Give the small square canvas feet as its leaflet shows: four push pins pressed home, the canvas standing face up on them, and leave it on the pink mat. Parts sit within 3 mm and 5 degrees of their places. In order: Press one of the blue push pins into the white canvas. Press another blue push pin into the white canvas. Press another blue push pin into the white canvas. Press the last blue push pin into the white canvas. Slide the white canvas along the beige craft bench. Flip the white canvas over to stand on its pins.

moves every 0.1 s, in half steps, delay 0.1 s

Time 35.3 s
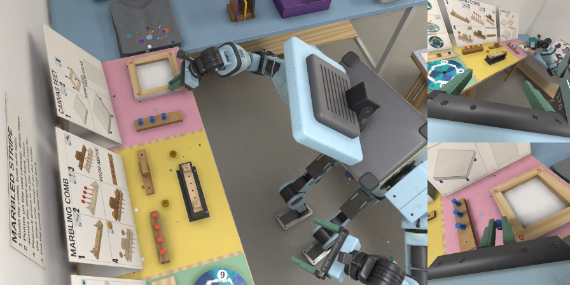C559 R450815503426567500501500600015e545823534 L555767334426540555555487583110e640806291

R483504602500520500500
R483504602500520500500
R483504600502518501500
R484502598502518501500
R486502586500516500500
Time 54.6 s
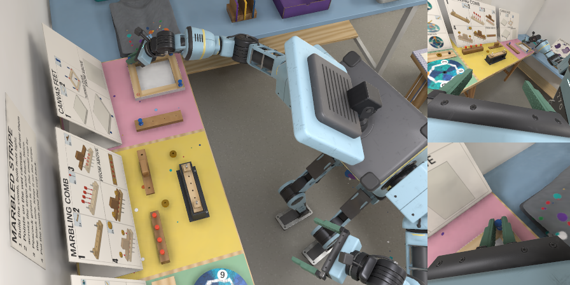C559 R406823537423562516520500598014e523803535 L555767334426540555555487583110e641806291

R500518500
R500506500
R500500500
R500496500
R500500500
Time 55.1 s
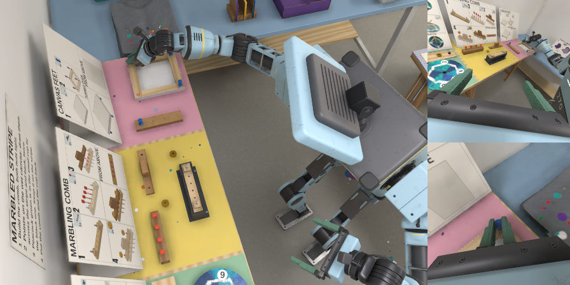C559 R406823537425564515520500598014e523802535 L555767334426540555555487583110e641806291

R500504500
hold
hold
R500504500501500498524
hold
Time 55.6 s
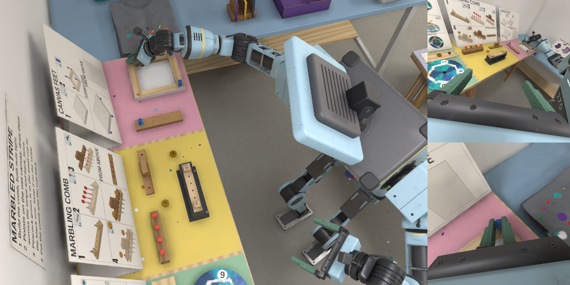C559 R406823537425564515520500598021e523802535 L555767334426540555555487583110e641806291

R500500500500500500500
hold
R501484498
R501456496
R506444475500496500500
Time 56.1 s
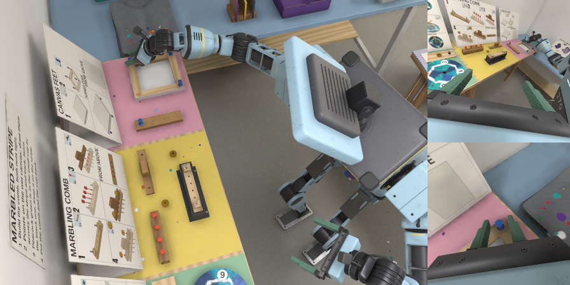C559 R406819537425564515520500598038e522800535 L555767334426540555555487583110e641806291

R517460438500488500500
R524480411500484500500
R526494397500482500500
R527498393500482500500
R530500392499482497500
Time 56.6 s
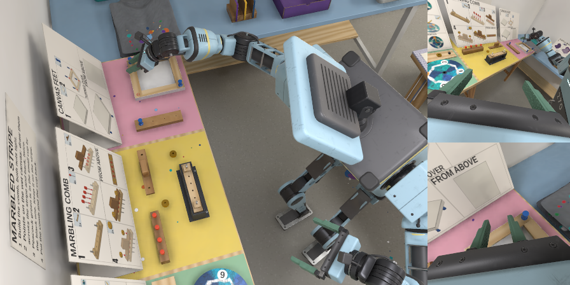C559 R412813514423564505506500600038e524801536 L555767334426540555555487583110e641806291

R530502392499482497500e494510492
R527500393500482500500e490506491
R527500393500480500500e488498492
R530498392498480499500e483486493
R530500392498482499500e480488490
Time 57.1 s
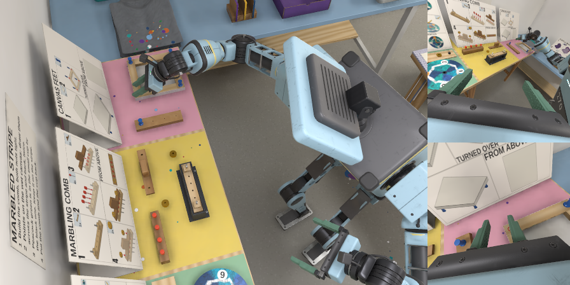C559 R420813485424564492489500599038e521801533 L555767334426540555555487583110e641806291

R529500394500482500500
R524508405500482500500
R515522425498486499500
R505536451498492499500
R495546475
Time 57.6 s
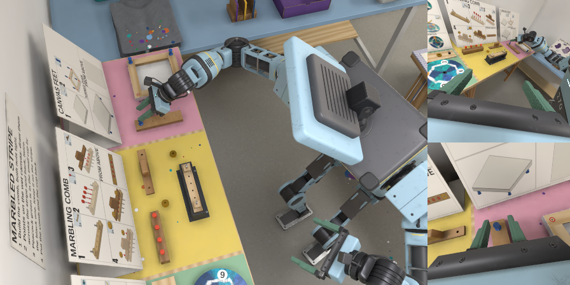C559 R425817463425564482477500597038e515803528 L555767334426540555555487583110e641806291

R492542491
R496522501
hold
hold
R500500500
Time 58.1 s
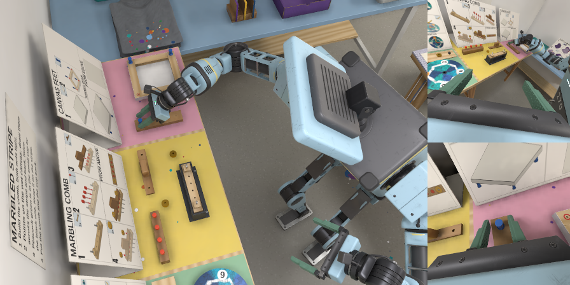C559 R424822462426564482476501597038e516806527 L555767334426540555555487583110e641806291

R500500500500498500462
hold
R500500500
hold
hold
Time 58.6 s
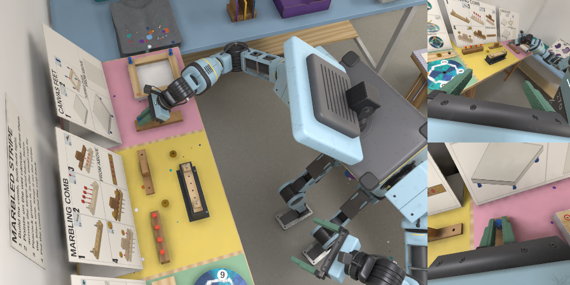C559 R424822462426564481476500597014e516806527 L555767334426540555555487583110e641806291

hold
R500488500
R500468500
R495458517500506500500
R488466546500512500500
R482482576500518500500
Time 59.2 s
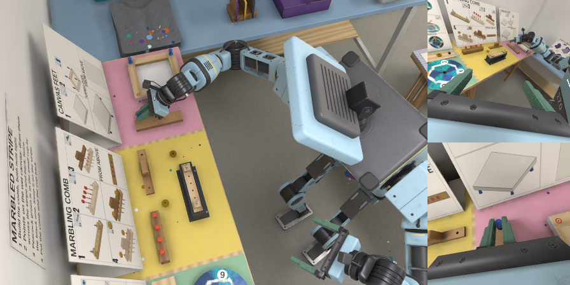C559 R423815466425564484480500598014e515802528 L555767334426540555555487583110e641806291

R479498592500522500500
R478506590502524501500
R484508570502520501500
R489506547500514500500
R494502525
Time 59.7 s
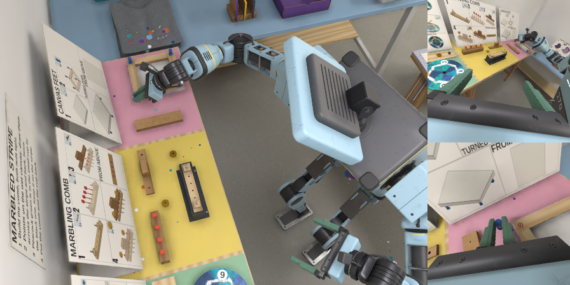C559 R418816486423564498497501600014e520800533 L555767334426540555555487583110e641806291

R497500510
R499500502
hold
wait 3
R500500519
R501502538
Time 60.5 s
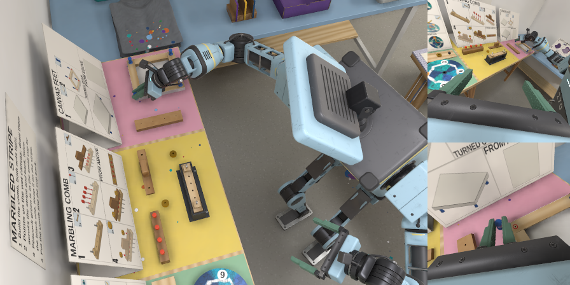C559 R418816488423564498498500600014e521800534 L555767334426540555555487583110e641806291

R502504540
R501506532
R500510519
R500514508
R499516502
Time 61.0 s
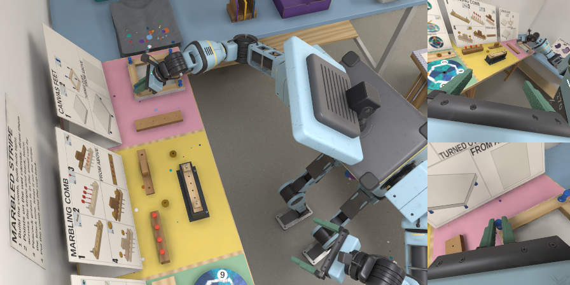C559 R418818496423564498498501600014e524804535 L555767334426540555555487583110e641806291

R500518500
hold
R500506500
hold
hold
R500516500
